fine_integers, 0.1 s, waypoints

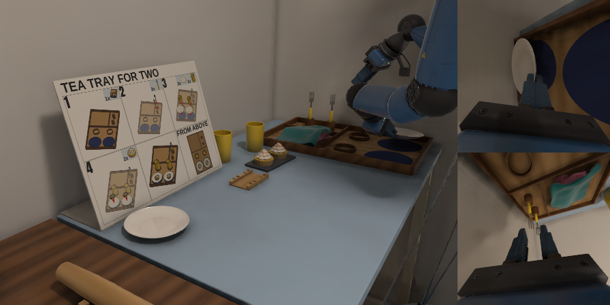R 468 -243 201, 64 -4 -77, 7 100 0, 26. L 332 -205 63, -15 -79 -60, 12 58 -80, 4. Base. Camera -87 1016 411, 63 -70 -33, -74 -67 0
46767,-24306,20136,834,24436,-297,2631,33199,-20475,6306,-2669,-27204,13686,384,0,0,0

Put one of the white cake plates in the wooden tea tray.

46752,-24251,20154,833,24434,-299,2631,33269,-20481,6010,-2668,-27185,13744,0,-1,43,-3
